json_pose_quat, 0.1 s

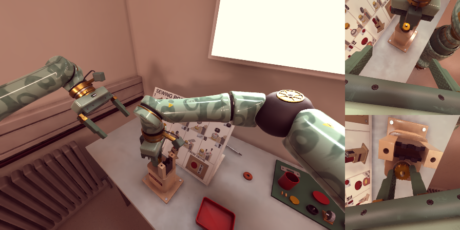R 453 68 137, 0 -1 -100, -97 23 0, 27. L 505 209 261, -19 -62 -76, -96 29 0, 110. Base. Camera 173 3 542, 81 3 -59, 3 -100 0
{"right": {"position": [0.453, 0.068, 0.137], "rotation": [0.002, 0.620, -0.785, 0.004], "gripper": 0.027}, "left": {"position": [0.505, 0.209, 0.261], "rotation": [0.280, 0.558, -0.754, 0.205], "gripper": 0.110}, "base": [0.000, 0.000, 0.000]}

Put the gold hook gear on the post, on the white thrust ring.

{"right": {"position": [0.453, 0.068, 0.136], "gripper": 0.037}, "base": [0.000, 0.000, 0.001]}
